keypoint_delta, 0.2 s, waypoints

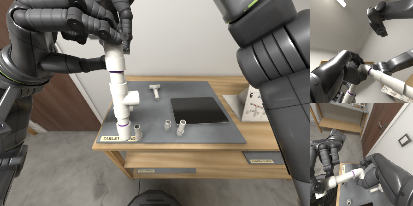R -88 74 266, 1 94 -33, -88 16 44, 33, tips 15 22 124, 24 70 126, 6 70 126, -10 43 56, -22 41 51. L -61 51 166, 96 17 24, -24 92 31, 23, tips 16 -28 124, 24 -68 125, 6 -64 124, -10 -43 56, -22 -42 51. Base. Head 0 35. Camera 409, 0 71 71, 100 0 0

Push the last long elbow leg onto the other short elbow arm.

R501500500521497488475505511t500488500i500513499m500514499r500497508l501498506 L500500499504485496496513506t501484496i498511497m500504499r500500500l501500500 B500500500 E499501
